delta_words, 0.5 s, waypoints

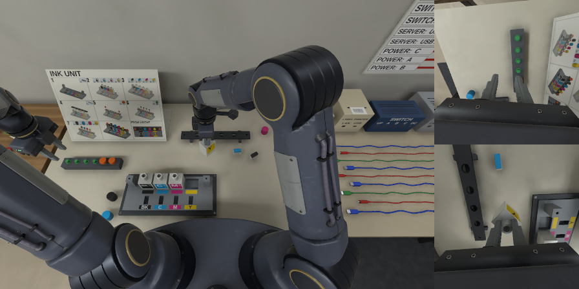R -36 607 411, 0 100 0, 5 0 -100, 19. L -526 570 334, 0 100 0, 17 0 99, 32. Base. Head 0 57. Camera 1544, 0 84 54, 100 0 0

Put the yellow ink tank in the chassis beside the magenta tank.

R left 41 down 11 near 90 cw 30 close 19 B500500500
